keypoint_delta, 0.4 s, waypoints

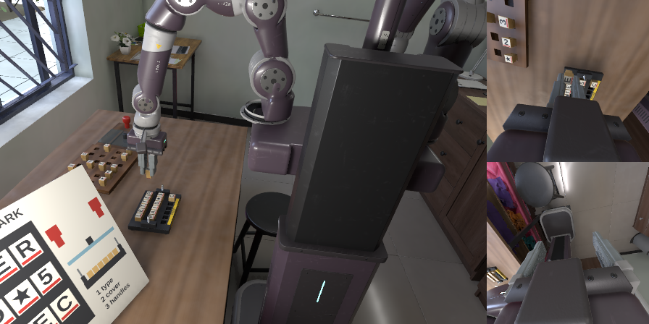R 468 382 1012, 0 100 0, 100 0 -8, 94. L -218 567 793, -4 100 4, 99 4 -10, 16. Base. Camera 661, 5 54 84, 100 -10 0

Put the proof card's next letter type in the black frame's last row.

R501500500499500499499500500 L566506442502499498511501496 B500500500
